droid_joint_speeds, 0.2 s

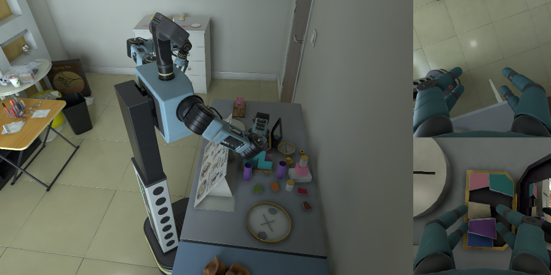R joints 45 20 -68 70 -126 56 -101, 544 -33 829, 24 33 -91, 82 -58 1, 47, tips 19 -32 131, 19 31 131, -19 32 131, -19 -32 131. L joints 85 95 -94 99 -106 92 38, 340 580 1022, -18 27 -94, 84 54 -1, 67, tips 19 42 131, 19 -42 131, -19 -41 131, -19 42 131. Torso joints 797. Base. Camera -294 -975 1926, 35 66 -66, 87 -49 -3

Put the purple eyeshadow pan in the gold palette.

[-0.01, -0.02, 0.00, -0.08, 0.02, -0.04, -0.06, 0.58, 0.000, 0.000, 0.000, 0.000, 0.000, 0.000, 0.000, 0.000, 0.000, 0.000, 0.007, -0.001, 0.00, 0.00, 0.00, 0.00, 0.00, 0.00, 0.00, 0.40, 0.000, 0.000, 0.000, 0.000, 0.000, 0.000, 0.000, 0.000, 0.000, 0.000, 0.000, 0.000, 0.000, 0.000, 0.000, 0.00]
